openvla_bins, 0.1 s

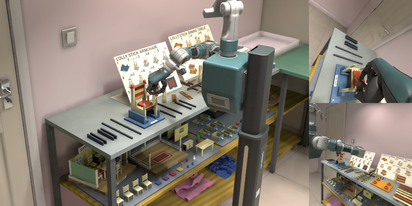R 5 -40 2148, -9 83 55, -94 11 -32, 2, tips 18 35 105, 18 58 108, 6 45 64, -10 42 58, -22 41 53. Base. Camera 1037, 1 -90 -43

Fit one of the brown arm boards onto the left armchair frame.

122 131 125 128 115 120 1 128 128 128 128 128 128 128 128 128 128 128 128 128 128 128 128 128 128
